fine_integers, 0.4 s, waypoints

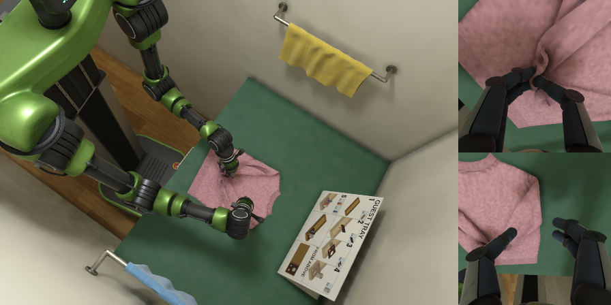R 600 -100 931, 0 0 -100, 0 -100 0, 57, tips 0 -38 146, 12 37 147, -12 36 147. L 477 72 831, 0 0 -100, 88 -47 0, 0, tips 0 5 142, 12 -7 145, -12 -6 144. Base. Camera 537 -327 2170, -6 34 -94, 91 40 9
59988,-10035,93092,-31402,70,-14,5720,0,-3783,14579,1152,3655,14676,-1152,3639,14680,47703,7196,83075,26907,16205,-29,0,0,534,14179,1152,-704,14483,-1151,-642,14434,0,0,0

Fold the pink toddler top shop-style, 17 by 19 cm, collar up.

59984,-10009,93099,-31403,71,-16,5770,0,-3812,14582,1152,3692,14680,-1152,3676,14684,47079,7504,83094,26907,16199,-26,2434,0,2132,14543,1152,-1969,14682,-1151,-1842,14661,0,0,0
